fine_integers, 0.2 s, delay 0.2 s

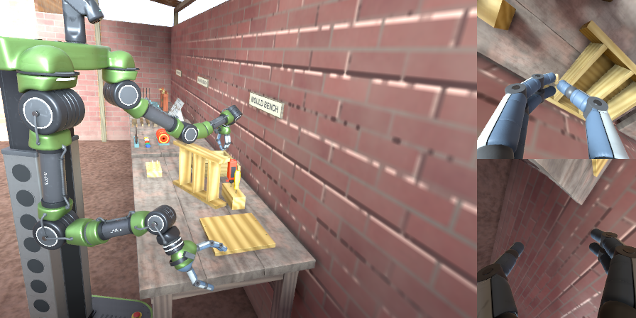R 556 -219 114, 81 30 -50, 17 69 70, 104, tips 0 -61 145, 12 60 147, -12 60 147. L 465 751 221, 0 0 -100, -80 60 0, 1, tips 0 9 146, 12 -10 147, -12 -8 146. Base. Camera 626 -1017 745, -3 95 -31, 99 6 8
55615,-21869,11413,6343,20953,7655,10381,0,-6112,14543,1152,5987,14694,-1151,5969,14657,46498,75076,22096,14069,-28088,-34,83,0,934,14565,1151,-961,14711,-1151,-757,14620,0,0,0

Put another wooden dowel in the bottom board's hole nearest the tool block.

55570,-21830,11451,6339,20944,7673,10418,0,-6051,14593,1151,6020,14688,-1151,6002,14652,53702,66627,20671,11740,-29119,-68,0,0,707,14582,1151,-751,14631,-1151,-767,14616,-1,-1,-1
